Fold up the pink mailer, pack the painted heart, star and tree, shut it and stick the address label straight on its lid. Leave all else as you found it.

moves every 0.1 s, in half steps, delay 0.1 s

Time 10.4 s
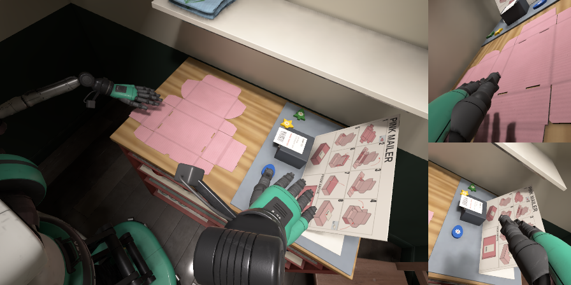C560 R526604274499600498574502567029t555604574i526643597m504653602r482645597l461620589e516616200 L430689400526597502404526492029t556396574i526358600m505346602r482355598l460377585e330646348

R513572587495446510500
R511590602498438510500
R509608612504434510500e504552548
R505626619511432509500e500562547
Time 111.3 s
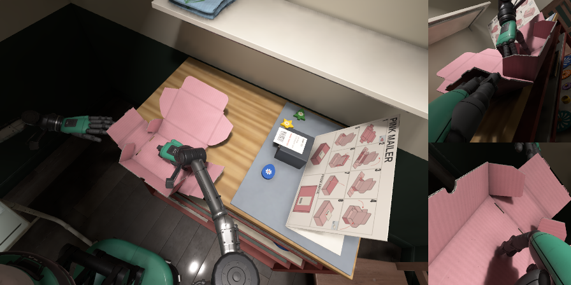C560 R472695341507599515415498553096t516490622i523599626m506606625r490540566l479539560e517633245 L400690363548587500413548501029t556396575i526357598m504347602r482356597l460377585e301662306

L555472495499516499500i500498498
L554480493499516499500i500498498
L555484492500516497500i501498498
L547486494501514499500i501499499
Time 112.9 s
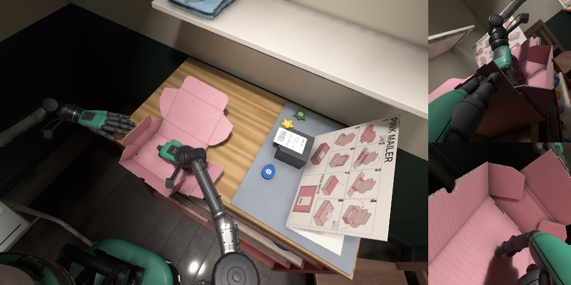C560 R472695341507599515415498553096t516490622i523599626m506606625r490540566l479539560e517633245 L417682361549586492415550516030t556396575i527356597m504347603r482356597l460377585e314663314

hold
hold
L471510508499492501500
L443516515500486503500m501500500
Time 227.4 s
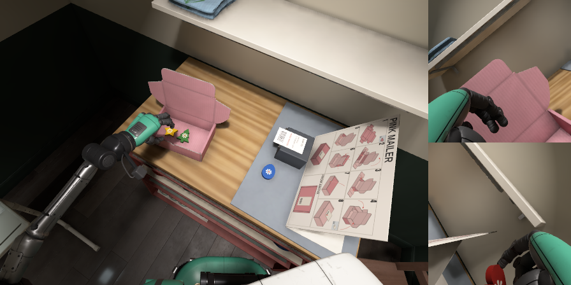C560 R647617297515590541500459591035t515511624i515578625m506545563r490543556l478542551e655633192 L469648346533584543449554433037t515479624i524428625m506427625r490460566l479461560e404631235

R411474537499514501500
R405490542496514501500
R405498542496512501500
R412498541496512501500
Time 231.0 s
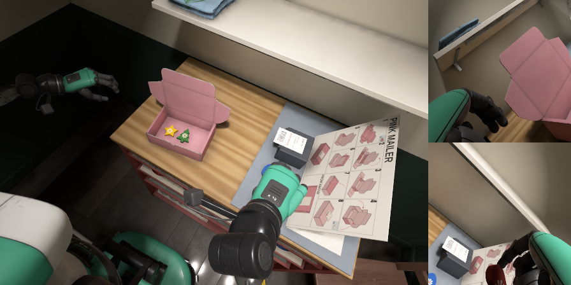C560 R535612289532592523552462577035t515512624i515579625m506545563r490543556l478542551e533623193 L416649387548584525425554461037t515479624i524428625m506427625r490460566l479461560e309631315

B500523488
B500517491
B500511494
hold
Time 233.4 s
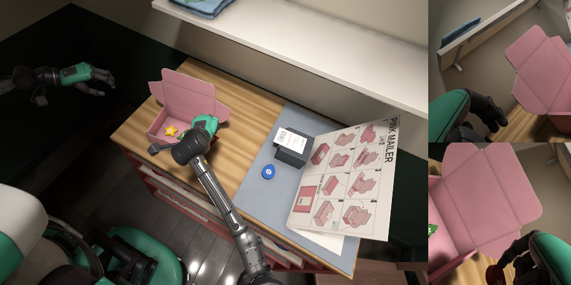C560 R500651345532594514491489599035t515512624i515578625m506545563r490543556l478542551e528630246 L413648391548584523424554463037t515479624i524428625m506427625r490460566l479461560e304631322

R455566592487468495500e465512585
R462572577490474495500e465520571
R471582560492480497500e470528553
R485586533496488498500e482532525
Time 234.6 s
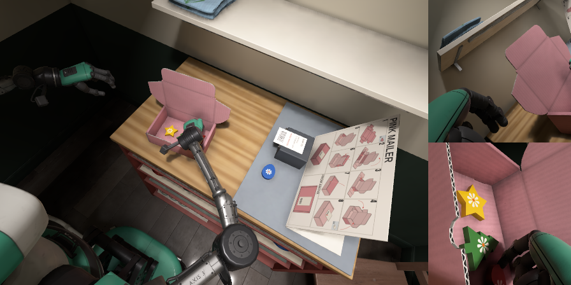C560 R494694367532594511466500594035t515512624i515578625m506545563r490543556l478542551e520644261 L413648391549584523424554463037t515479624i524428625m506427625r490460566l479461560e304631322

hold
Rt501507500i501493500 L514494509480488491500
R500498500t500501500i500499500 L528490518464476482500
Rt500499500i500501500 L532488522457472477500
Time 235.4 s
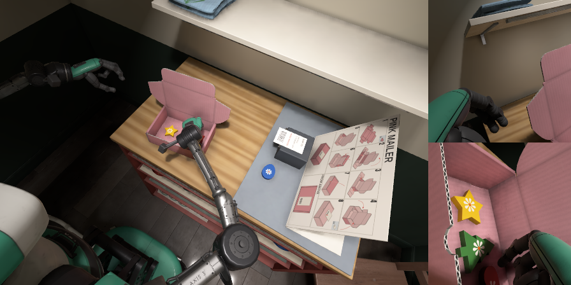C560 R491686366532594512466500594040t515509624i515582626m506545563r490543556l478542551e520641262 L423645396565576501453541422037t515479624i524428625m506427625r490460566l479461560e312637330

R497398491501502504500i500509500m500499507r500499504e507454499 L529490519457470477500
R522416482502512523500t500496500m500498507r500498507l501498506 L531490518455470476500
R546444470503522541500m500500506l500499504 L533490518454472477500
R562468461506528550500m500500504r500500503l500500503 L533490518454472477500
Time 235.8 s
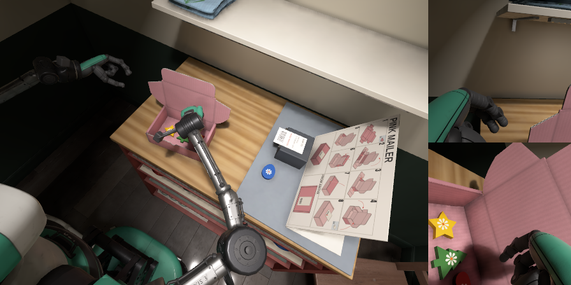C560 R494669363518598511475494597049t515503624i515590626m506543571r490541562l478539556e524635256 L430643400577563492476518404037t515479624i524428625m506427625r490460566l479461560e318641335

R565478458507530554500m500501503r500500502l500500502 L531490515458472479500
R563482459507530554500r500500502 L518492508475482485500
R565482464507530554500m500500501 L506496503
R568480467507530554500r500500502l501500501
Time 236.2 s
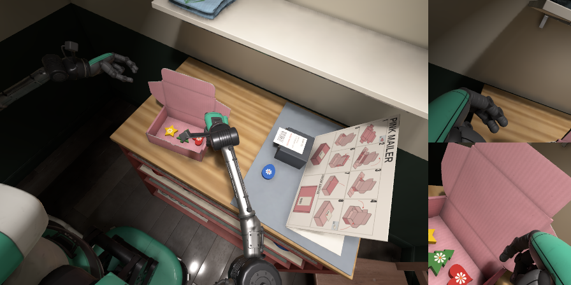C560 R507664354482597516502484599049t515503624i515590626m506544574r490541565l478539558e529639241 L435641402585553491490500401037t515479624i524428625m506427625r490460566l479461560e323643338

R569478471507530554500r500499501e512504442
R571474480507530554500l501500501e508498456
R574468491507530554500
R569456512507530554500
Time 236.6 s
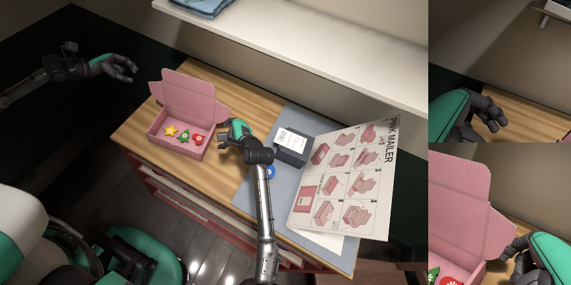C560 R521658351451582529531485594049t515503624i515590626m506543574r490540566l479539559e531640231 L435641402585553491490500401037t515479624i524428625m506427625r490460566l479461560e323643338

R561444533507530554500
R555434553507530554500
R548434559507528551500
R527458540505518531500
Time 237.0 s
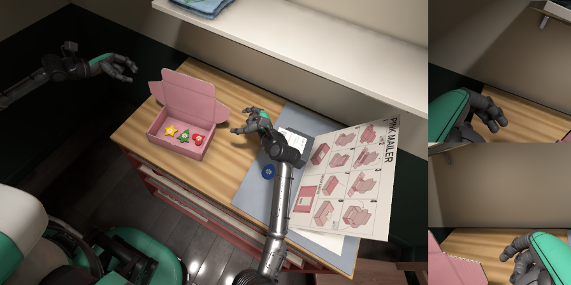C560 R532644361431556545554498584049t515503624i515590626m506543574r490540566l479539559e529640240 L434641402584553491490500401037t515479624i524428625m506427625r490460566l479461560e323643338

R508484514501508510500
hold
hold
hold
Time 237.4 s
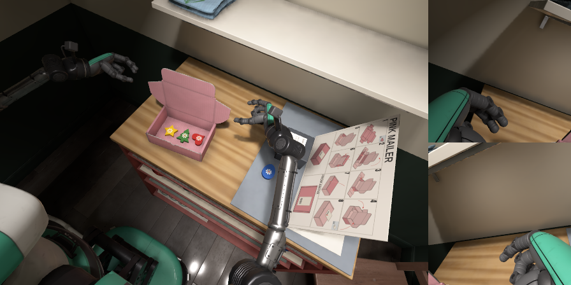C560 R533642363430553548557500582049t515503624i515590626m506543574r490540566l479539559e529640241 L434641402584553491490500401037t515479624i524428625m506427625r490460566l479461560e323643338

Lt500503501i500495501m499504498
Lt500513502i497484502m499517487
Lt500525501i494477501m499527469
Lt500528498i493476498m500524460
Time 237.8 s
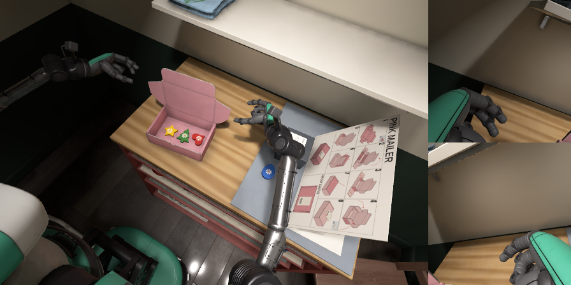C560 R533642363430553548557500582049t515503624i515590626m506543574r490540566l479539559e529640241 L434641402584553491490500401048t515492626i521412628m505445611r490460566l479461560e323643338

Lt500521497i494482496m501512467
Lm501503482
Lm501501493
Lm500500495
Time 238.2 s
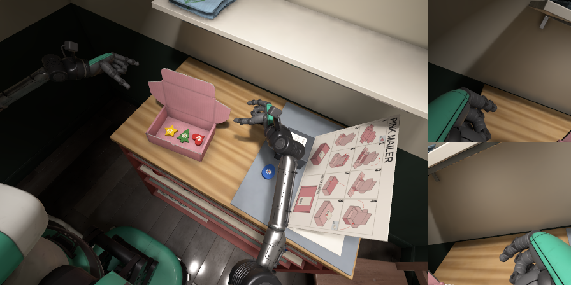C560 R533642363430553548557500582049t515503624i515590626m506543574r490540566l479539559e529640241 L434641402584553491490500401071t515512623i515395624m506457578r490460566l479461560e323643338

Lm500499496
Rt500502500i500498500 Lt500492502i500502501
R496502504t500508500i500492500 L506502500t500487502i500508502
R491506508t500511500i500489500 L511506500t500484501i500511501
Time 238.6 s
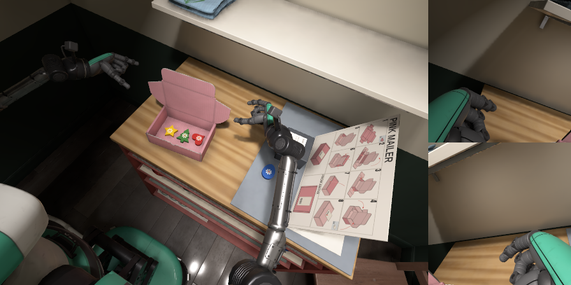C560 R533642363430553548557500582046t515505625i515588626m506543574r490540566l479539559e529640241 L435641402584553491490500401064t515506624i515397625m506456574r490460566l479461560e323643338

R490508510t500511500i500489500 L514510500t500488500i500512501
R488508511500498500500t500510500i500489500 L514510500t500491500i500511500
R487508510t500509500i500490500 L516508499499502501500t500489500i500512500
R488510508t500508500i500495500 L516508499t500486500i500511500
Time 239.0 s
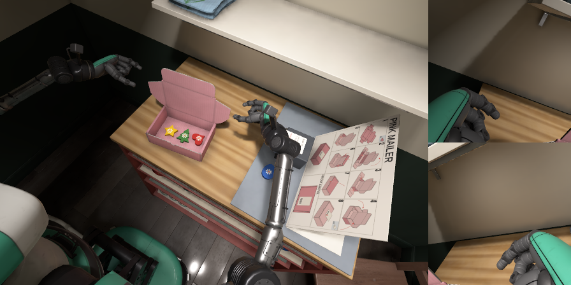C560 R531644365430553547556500583026t515518625i515574626m506543574r490540566l479539559e528641243 L438643402584553491489500401042t515491625i515413626m506456574r490460566l479461560e326644339

R491510508t501500500i500497500 L516508499i500511500
R490508510t501504499i501492499m500500499r500501499l500500499 L514508500t500491500i500512500e507498504
R488508511t500502500i500498500m500500501r500501500l500500501 L513508499t500500499i500504500
R487508510500498500500t500505499i500496499m500501500l500499500 L513506499501502499500t501486497i501515497m500500498r500499498l500499498
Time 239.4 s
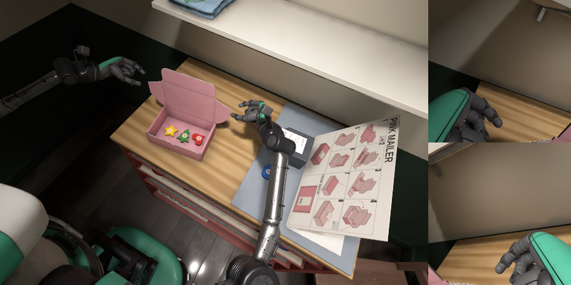C560 R529646368430553547556500583018t515523624i516567625m506543573r490540565l479539559e528641244 L441645402584553490489499401023t515479625i515426626m506456574r490460566l479461560e328645340

R488510508t499501500i499503500m500500501r500500501l500500501 L514508500t500499500i500504500m500500501r500499500l500499500
R491508508 L514508500t500498500m500500501
R494504505 Lt500494499i500507499m500501500r500500499l500501500
Rt500499500 Lt500501500i500499500m500500501r500501500l500501500
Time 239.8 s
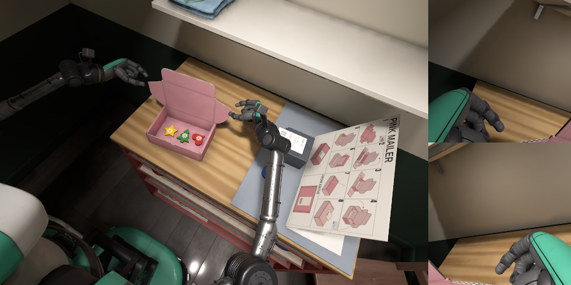C560 R527648369429553547555500583018t515524624i515570625m506543574r490540566l479539560e527642246 L444647402584553490488500401015t515475624i515432625m506457574r490459566l479461560e330646341

Lt500502501
Lm500499501r500500501
R499500501 L503500500
R490508507 L514508498
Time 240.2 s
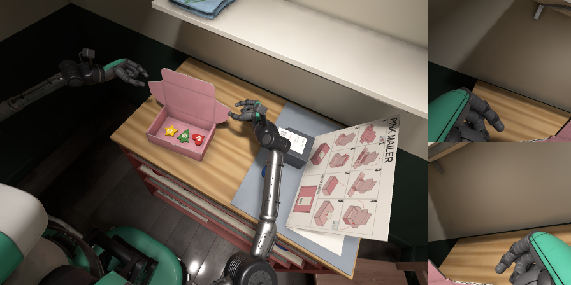C560 R526648369429553547555500583018t515523624i515570625m506543574r490540566l479539560e527642246 L444647402584553490488500401018t515476625i516430625m506456575r490460566l479461559e330646341

R480516514 L524514496
R474518516 L530518497
R476516515 L530518497
R484510509 L519510496
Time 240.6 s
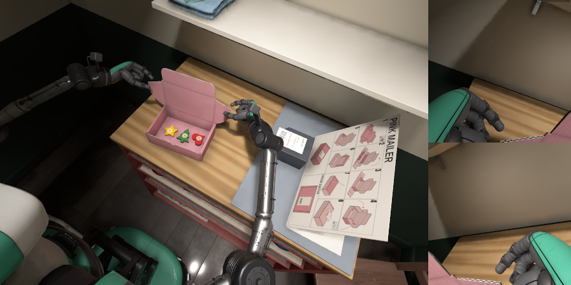C560 R522651372429553547555500583019t515523624i515570625m506543574r490540566l479539560e526644248 L450650402584553490488500401019t515477625i516430625m506456575r490460566l479461559e334648342

L506502497
hold
hold
Rt500502500i500498500 Lt500496500i499502500
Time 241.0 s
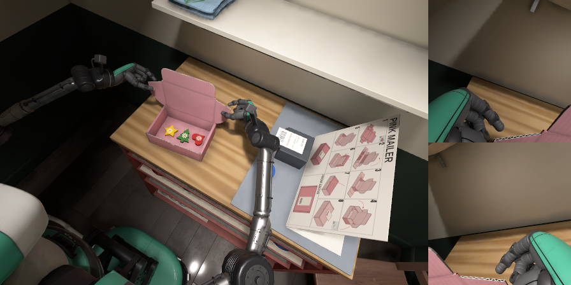C560 R521652373429553547555500583019t515523624i515570625m506543574r490540566l479539560e526644248 L450651402584553490488500401019t515477625i516430625m506456575r490460566l479461559e335649342

Rt500504500i500496500 Lt500493500i499504500
Ri500496500 Li500504500
Rt500504500i500496500 Lt500494500i500505500
Rt500503500i500496500 Lt500495500i500505500
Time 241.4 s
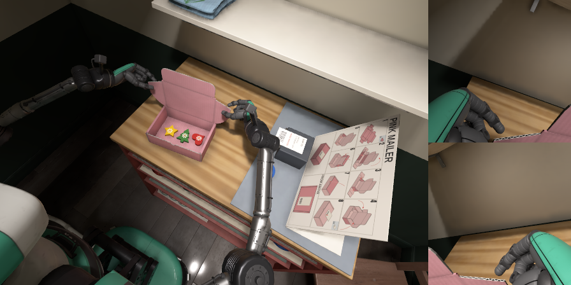C560 R521652373429553547555500583013t515527624i515566625m506543574r490540566l479539560e526644248 L451651402584553490488500401010t515470625i515434625m506456575r490460566l479461559e335649342

Rt500503500i500495500 Lt500495500i500505500
Rt500503500i500495500 Lt500495500i501505500
Rt500503500i500495500 Lt500495500i501505500
Rt500503500i500495500 Lt500495500i501505500
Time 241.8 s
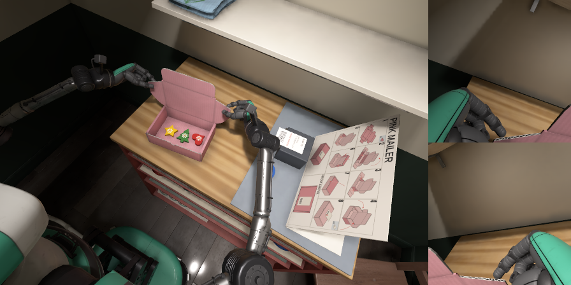C560 R521652373429553547555500583006t515531624i515561625m506543574r490540566l479539560e526644248 L450651402584553490488500401001t515464625i516440626m506456575r490460566l479461559e334649342

Rt500503500i501495500 Lt500494500i500505500
Rt500503500i501495500 Lt500494499i500505500
Rt500504500i501495500 Li501505500
Ri501495500 Lt500496499i501503499
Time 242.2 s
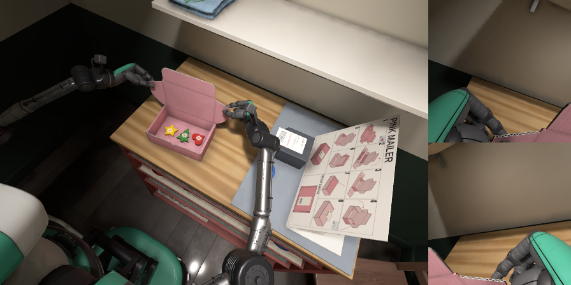C560 R521652373429553547555500583000t515534624i516555626m506543574r490540566l479539560e526644248 L450651402584553490488500401000t515460625i516444626m506456575r490460566l479461559e334649342

Rt500504500i500495499 Lt501490497i502510496m500500498r500500498l500499499
Rt500504500 Lt501483494i502515493m500500497r500500497l501500497
Rt500501500i500498499 Lt502482492i503517492m500500497
Rt500505498i501493498m500500499r500500499l500500499 Lt502482493i503517493m500500497r500500497l501499497
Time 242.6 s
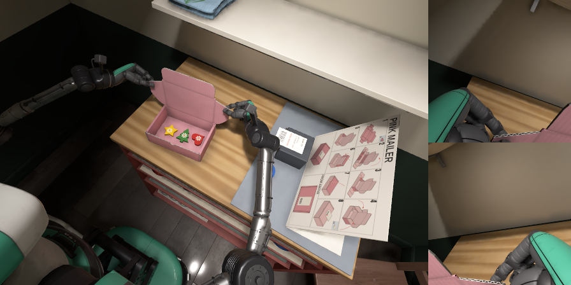C560 R521652373429553547555500583000t515537625i516552626m506543574r490540566l479539560e526644248 L451651402584553490488500401000t515458624i517446625m506456572r490460563l479461557e335649342

Rt501511496i502486495m500500497r500500497l500500497 Lm500500497r500500497l501499497
Rt501516494i503482493 Lm500500497
Rm500500497r500500497l501500497 Lm500500497r500500497l500500498
Rt502517494i503483493m500500497r500500497l501501498
Rm500500497l501501498 Lm500500497r500499497l500500498
